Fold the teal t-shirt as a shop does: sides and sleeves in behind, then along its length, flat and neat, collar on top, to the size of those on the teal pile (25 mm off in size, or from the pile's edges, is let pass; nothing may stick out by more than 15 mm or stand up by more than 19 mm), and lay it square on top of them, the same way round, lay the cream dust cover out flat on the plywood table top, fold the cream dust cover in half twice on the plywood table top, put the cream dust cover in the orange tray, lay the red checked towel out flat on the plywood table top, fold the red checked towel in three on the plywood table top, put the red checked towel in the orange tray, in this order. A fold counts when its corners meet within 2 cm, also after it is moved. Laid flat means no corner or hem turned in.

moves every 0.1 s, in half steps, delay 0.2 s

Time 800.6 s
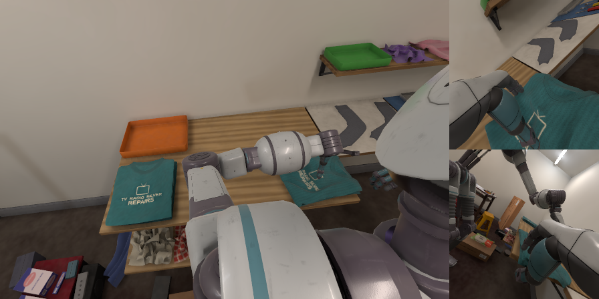C544 R647706395453588496412453493050t521523653i530593655m506593655e716612311 L589699425500600499483500401119t521512652i529374655m506371654e471642370

R495500503500498500500 L494500501 B500500498
R491500508 L489500501500498500500 B500500496
R487500510500498500500 L486500503e489494501 B500500494
R485500511500498500500 L481500504500496500500e487494501 B500500492
R484500512500496500500 L480500505500496500500e486494499 B500500490
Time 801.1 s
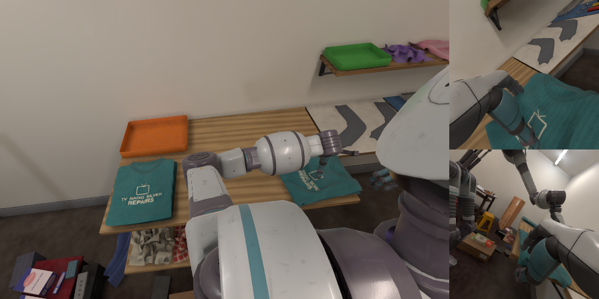C544 R647706395453588496412453492050t521523653i530593655m506593655e716613311 L588699425500600499483500401119t521512652i529374655m506371654e470642370

R481500515500496500500 L475502505500496500500 B500500488
R478500517500494500500 L472502507500496500500 B500500487
R472500520500494500500 L467502507500494500500 B500500486
R471500521500494500500 L465500508500494500500 B500500484
